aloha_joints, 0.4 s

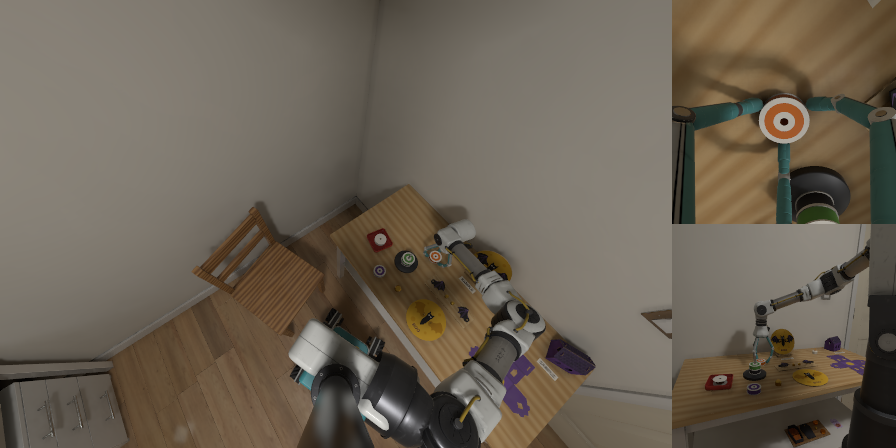R joints 67 26 -97 74 73 -68 -121, 627 -142 16, 0 0 -100, -99 11 0, 57, tips 0 -34 199, 30 18 199, -31 18 199. Torso joints 489. Base. Camera 30 27 1213, 36 24 -90, 54 -84 0
[1.162, 0.450, -1.697, 1.290, 1.278, -1.185, -2.107, 0.33, 0.000, -0.034, 0.199, 0.030, 0.018, 0.199, -0.031, 0.018, 0.199, 0.489, 0.000, 0.000, 0.000]

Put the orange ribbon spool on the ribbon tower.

[1.162, 0.452, -1.695, 1.291, 1.279, -1.187, -2.101, 0.22, 0.000, -0.028, 0.199, 0.024, 0.014, 0.199, -0.023, 0.014, 0.199, 0.489, 0.000, 0.000, 0.000]
